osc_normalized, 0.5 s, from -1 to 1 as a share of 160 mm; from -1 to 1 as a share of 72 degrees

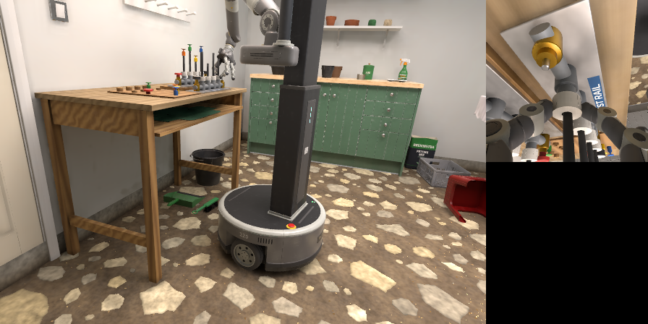R 528 -192 928, 4 50 -87, -98 17 5, 31, tips 0 -28 175, 30 105 172, 0 26 177, -30 103 173. Base. Camera -606 1357 999, 48 -81 -32, -85 -52 5

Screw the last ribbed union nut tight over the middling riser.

[-0.015, 0.005, 0.001, -0.004, 0.000, -0.605, 0.79, 0.000, -0.018, 0.012, 0.000, -0.036, 0.012, 0.000, 0.025, 0.013, 0.000, 0.000, 0.000, 0.000, 0.000, 0.000]
